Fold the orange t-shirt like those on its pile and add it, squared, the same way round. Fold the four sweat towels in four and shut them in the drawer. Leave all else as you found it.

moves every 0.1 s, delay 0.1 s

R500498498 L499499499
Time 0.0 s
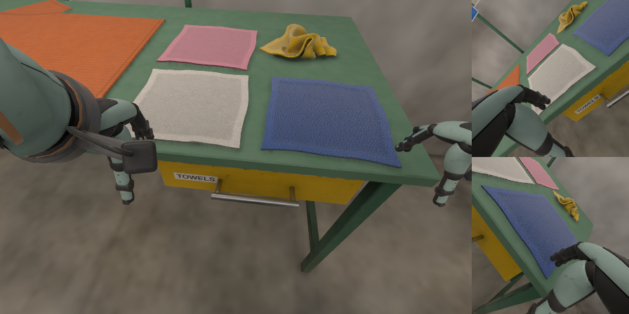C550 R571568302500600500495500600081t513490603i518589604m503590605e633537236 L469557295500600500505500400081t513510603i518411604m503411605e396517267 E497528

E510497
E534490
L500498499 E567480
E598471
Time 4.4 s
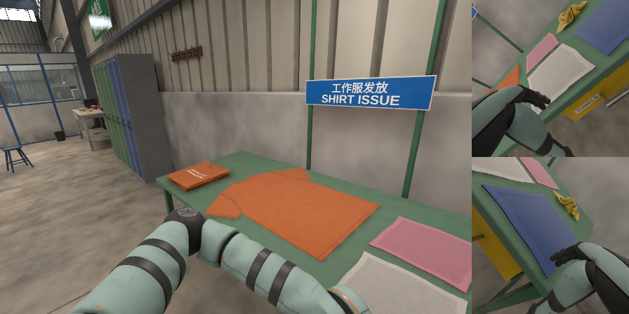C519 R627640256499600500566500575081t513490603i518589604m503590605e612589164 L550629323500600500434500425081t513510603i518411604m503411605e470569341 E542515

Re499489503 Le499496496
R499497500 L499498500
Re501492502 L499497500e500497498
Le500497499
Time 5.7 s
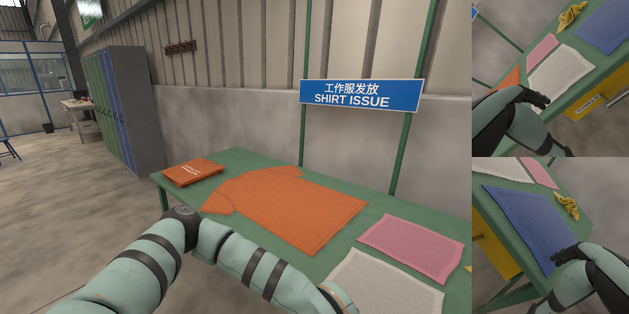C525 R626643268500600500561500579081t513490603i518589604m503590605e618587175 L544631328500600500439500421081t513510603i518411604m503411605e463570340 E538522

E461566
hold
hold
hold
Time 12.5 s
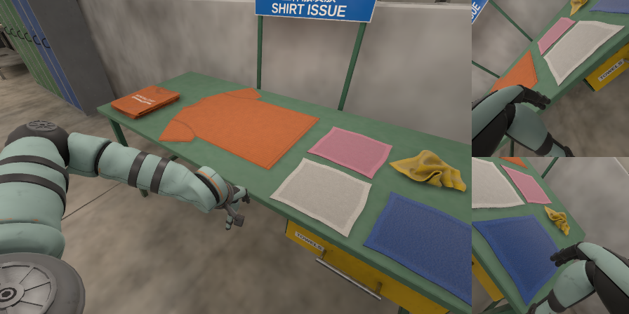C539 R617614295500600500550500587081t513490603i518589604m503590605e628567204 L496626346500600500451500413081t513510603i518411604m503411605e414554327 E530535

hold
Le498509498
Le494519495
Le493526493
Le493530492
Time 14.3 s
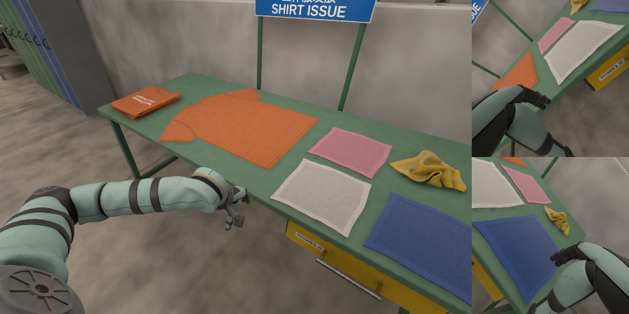C539 R616614296500600500550500587081t513490603i518589604m503590605e627567205 L496626347500600501451500413081t513510603i518411604m503411605e408583318 E530535

B506525497
B507531496
B509537495
B510542495
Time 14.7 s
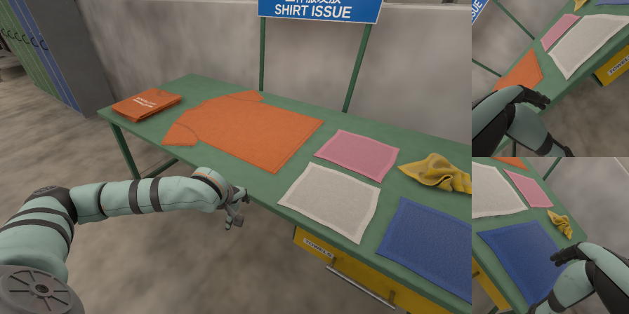C539 R616614296500600500550500587081t513490603i518589604m503590605e626567206 L496626347500600500451500413081t513510603i518411604m503411605e408583319 E530535

B511546494
B513551493
B514555493
B514559493
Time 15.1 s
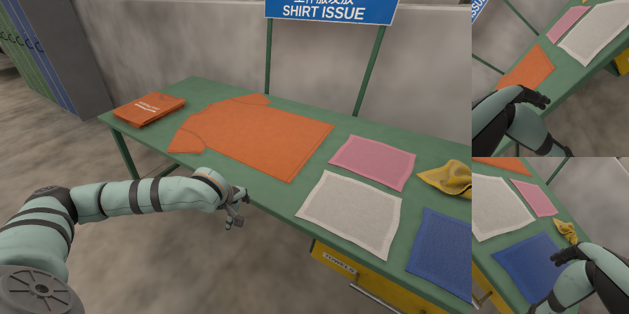C539 R617614296500600500550500587081t513490603i518589604m503590605e625567207 L496626347500600500451500413081t513510603i518411604m503411605e407583320 E530535

B515562492
B516565492
B516566492
B516568491
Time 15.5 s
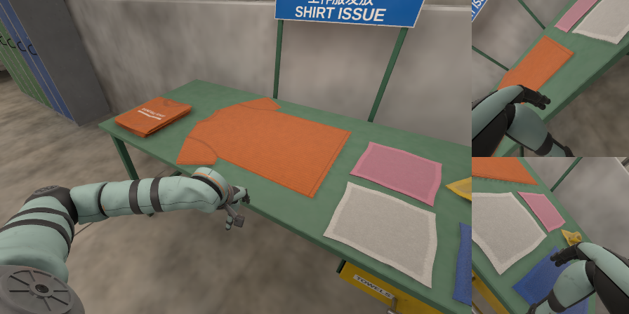C539 R617614296500600500550500587081t513490603i518589604m503590605e625567206 L496626347500600500451500413081t513510603i518411604m503411605e407583320 E530535

B516568491
B517569491
B517569491
B516567492
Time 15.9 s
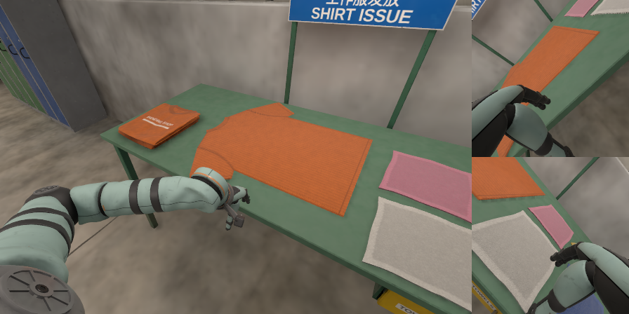C539 R617614296500600500550500587081t513490603i518589604m503590605e625567206 L496626347500600500451500413081t513510603i518411604m503411605e407583320 E530535

B516565492
B516563492
B515561492
B514558493
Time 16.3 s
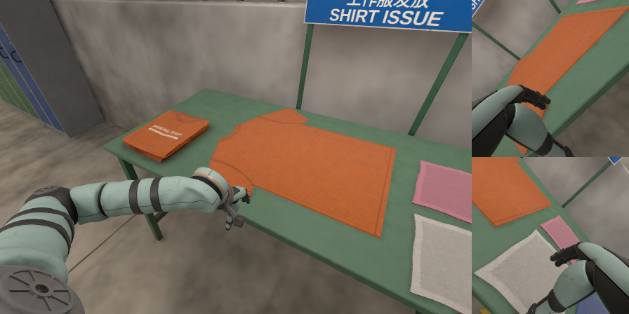C539 R617614296500600500550500587081t513490603i518589604m503590605e626567205 L496626346500600500451500413081t513510603i518411604m503411605e408583319 E530535

B513554493
B512549493
B511545494
B509540495
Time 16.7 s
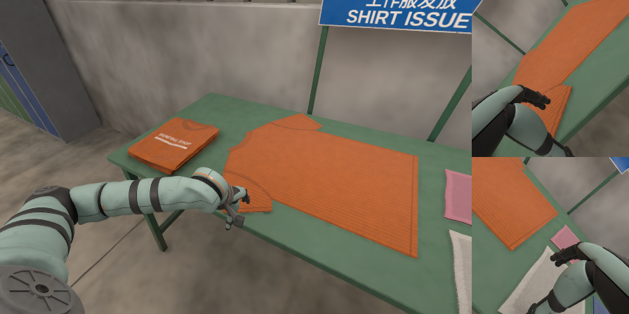C539 R617614295500600500550500587081t513490603i518589604m503590605e627567205 L496626346500600500451500413081t513510603i518411604m503411605e409583318 E530535

B508534496
B507528497
B505523497
B504517498
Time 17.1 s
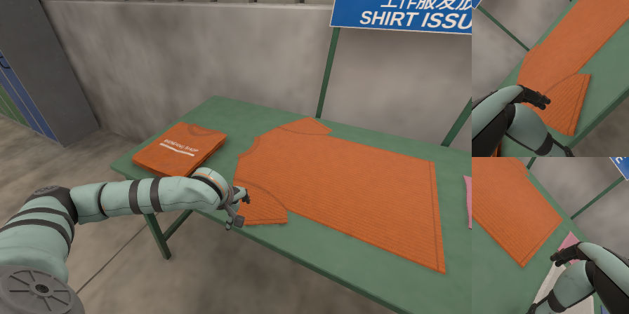C539 R617614295500600500550500587081t513490603i518589604m503590605e628567204 L496626346500600500451500413081t513510603i518411604m503411605e410583317 E530535

B503510499
hold
hold
hold
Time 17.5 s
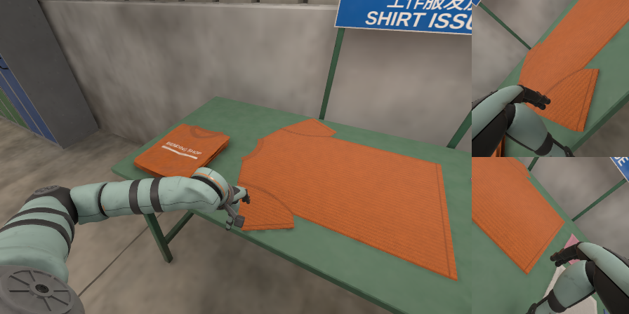C539 R617614295500600500550500587081t513490603i518589604m503590605e629567203 L496626346500600500451500413081t513510603i518411604m503411605e411583316 E530535

hold
hold
hold
E491504
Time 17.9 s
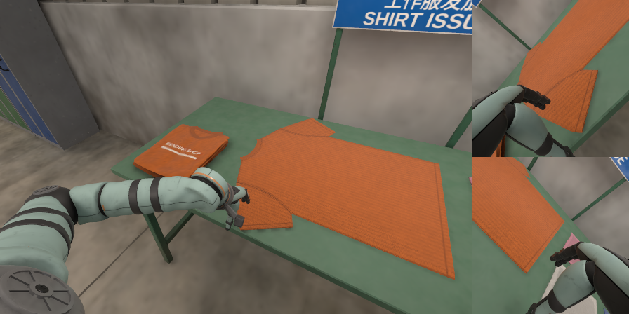C539 R617614296500600500550500587081t513490603i518589604m503590605e628567204 L496626347500600500451500413081t513510603i518411604m503411605e410583317 E530535

E467516
E436532
E411545
E403549
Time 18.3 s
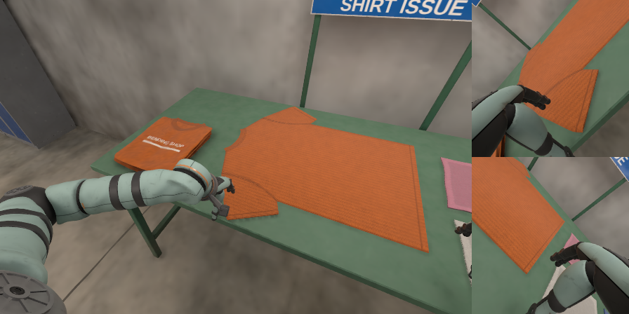C544 R604612315500600500534500594081t513490603i518589604m503590605e631565227 L476624345500600500466500406081t513510603i518411604m503411605e396581301 E520540

E416542
E446527
hold
hold
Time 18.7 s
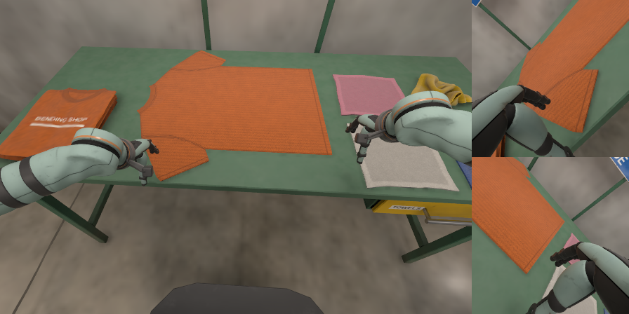C554 R569609347500600500501500600081t513490603i518589604m503590605e624562272 L439621333500600500499500400081t513510603i518411604m503411605e378578265 E501549

hold
hold
hold
hold
R499506506t500502501i500498501m500497500 L500503502t500498501i500502501m500503500
